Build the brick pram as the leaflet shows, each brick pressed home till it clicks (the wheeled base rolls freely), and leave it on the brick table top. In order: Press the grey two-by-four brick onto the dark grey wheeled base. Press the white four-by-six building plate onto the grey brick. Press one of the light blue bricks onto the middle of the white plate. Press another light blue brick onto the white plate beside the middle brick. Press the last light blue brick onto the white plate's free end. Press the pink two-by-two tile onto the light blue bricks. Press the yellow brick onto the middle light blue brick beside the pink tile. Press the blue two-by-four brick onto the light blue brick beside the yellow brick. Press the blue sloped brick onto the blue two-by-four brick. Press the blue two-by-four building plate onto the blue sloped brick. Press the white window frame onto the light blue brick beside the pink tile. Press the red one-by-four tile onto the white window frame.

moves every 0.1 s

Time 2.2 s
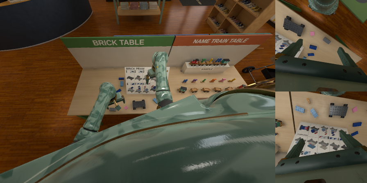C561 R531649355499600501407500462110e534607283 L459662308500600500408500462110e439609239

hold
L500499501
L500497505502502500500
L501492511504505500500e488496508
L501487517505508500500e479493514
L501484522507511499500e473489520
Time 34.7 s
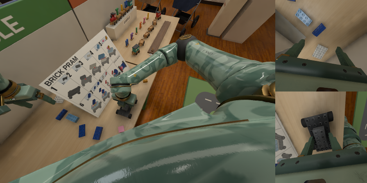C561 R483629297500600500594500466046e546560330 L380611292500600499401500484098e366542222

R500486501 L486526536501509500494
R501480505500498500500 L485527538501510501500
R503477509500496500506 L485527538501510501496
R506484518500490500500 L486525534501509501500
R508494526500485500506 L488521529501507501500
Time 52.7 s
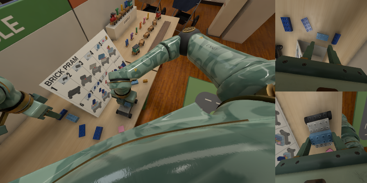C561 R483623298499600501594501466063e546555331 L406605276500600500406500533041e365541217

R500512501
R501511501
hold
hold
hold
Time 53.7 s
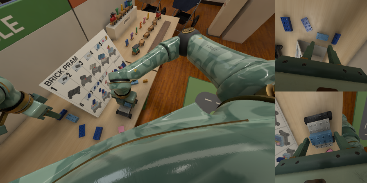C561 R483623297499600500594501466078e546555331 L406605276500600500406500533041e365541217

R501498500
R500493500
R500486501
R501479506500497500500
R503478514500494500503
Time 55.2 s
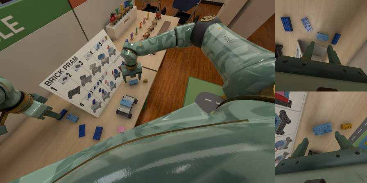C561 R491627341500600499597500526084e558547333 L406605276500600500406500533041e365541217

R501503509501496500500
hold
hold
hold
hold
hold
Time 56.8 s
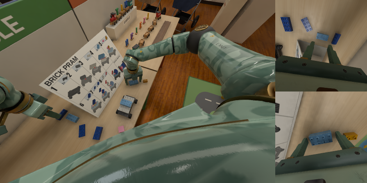C561 R492638343500600500596500529085e557553332 L406605276500600500406500533041e365541217

R500499500500500500460
R500499500500500500460
R500499499500500500490
R500499499500500500490
R500496500500500500490
R500490500
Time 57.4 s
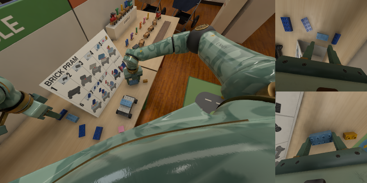C561 R492637343500600500596500529063e557553332 L406605276500600500406500533041e365541217

R500481500
R500474500
R500470500
R501471499
R501478500
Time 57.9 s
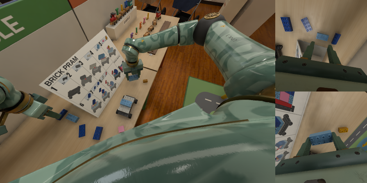C561 R492623343499600500596501529063e560545333 L406605276500600500406500533041e365541217

R500486500
hold
hold
R500499499
hold
B499500500
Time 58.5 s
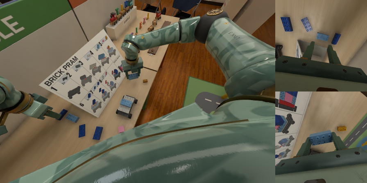C561 R492620343500600500596500529063e560543333 L406605276500600500406500533041e365541217

B490500500
B475499499
B461498498
B455498498
B458498498
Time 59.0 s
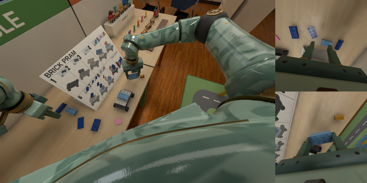C561 R492620343500600500596500529063e560543334 L406605277500600500406500533041e365541218

B470499498
R499502503
hold
hold
hold
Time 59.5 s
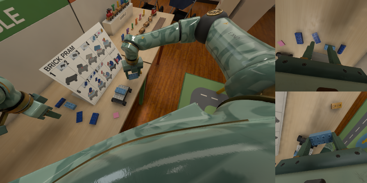C561 R492621343500600500596500529063e561543333 L406605276500600500406500533041e366541216

hold
hold
hold
hold
hold
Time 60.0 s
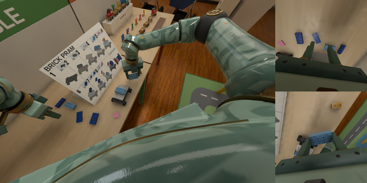C561 R492621343500600500596500529063e560543333 L406605276500600500406500533041e365541217

R500499498500501500500
R496497495500504500500
R492495491500509500500
R488492486500514500500
R486490482500517500500
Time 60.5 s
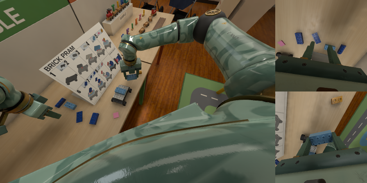C561 R489619340500600500599500517063e558543333 L406605276500600500406500533041e365541217

R484489480500518500500
R483489479500519500500
R484490480500519500500
R484491481500518500500
R486494483500518500500
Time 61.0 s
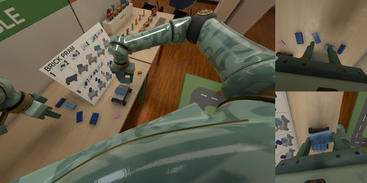C561 R480613329500600500598500483063e551544333 L406605276500600500406500533041e365541217

R488498485500517500500
R492505489499510500500
R496510493
R498508497500500500500
hold
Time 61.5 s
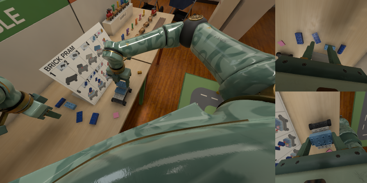C561 R476616324500600500595500467063e547547333 L406605276500600500406500533041e365541217

hold
hold
R501505501501501500500
R502510502
R501513500
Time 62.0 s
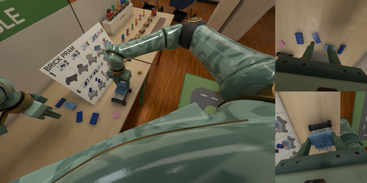C561 R477619325500600501594500466063e547548333 L406605276500600500406500533041e365541217

R500512499
R500509498
R500505499
R499502500
R498502500
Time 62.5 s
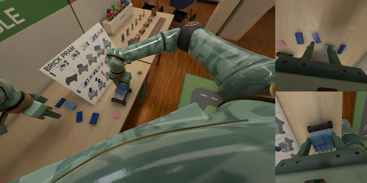C561 R476622325500600501594500466063e546551332 L406605276500600500406500533041e365541217

R499503500
R500503500
R500504500
hold
hold
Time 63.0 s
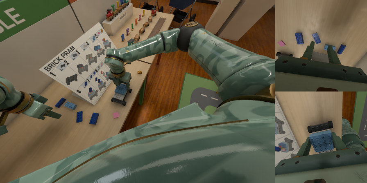C561 R476623325500600501594500466063e546551332 L406605276500600500406500533041e365541217

R500507500
R500510500
R501511500
R501512500
hold
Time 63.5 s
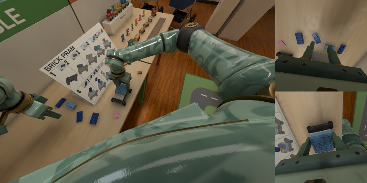C561 R476623325500600501594500466063e546552332 L406605277500600500406500533041e365541218

hold
hold
hold
R501505500 L498503505501500500503
R501500500500500500515 L495508510501500500515
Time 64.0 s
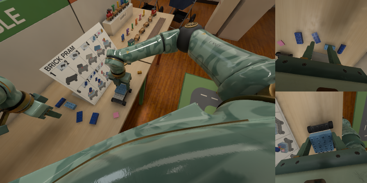C561 R476623325500600501594500466065e546551332 L405606278500600501406500533054e365541217

R501499500 L492516517502500499500
R500498499 L489523523504500499515
R500493499 L486529529506500498500
R500486501 L484532533506500498511
R503479506500498500500 L485531532506501499500
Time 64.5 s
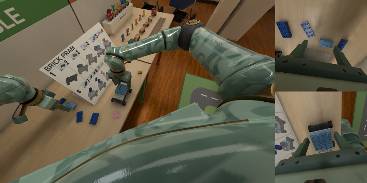C561 R476619325500600501594501467078e547550332 L398620292503600508406501533082e367547223

R508477512500495500494 L487527528506501499504
R517489525500491500500 L491519520
R524505536500487500489 L494511512503500500500
R528514543500484500500 L497505506
R529516544500484500495
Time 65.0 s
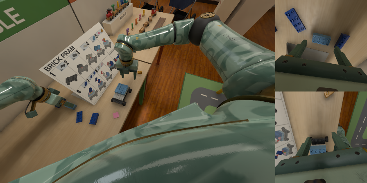C561 R487619341500600500599501488060e556545333 L395628299504599513406500534086e368552227

R529517544500484500500
R529516544500484500495
R527515541500485499500
R524513536500486499500
R517510526500490500500
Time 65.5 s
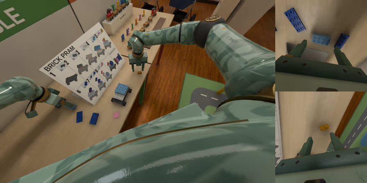C561 R501627363500600499599500514055e562547333 L395628299504599513406500534086e368552227

R511506516501494500500
R505502507501497500500
hold
hold
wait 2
L501504500
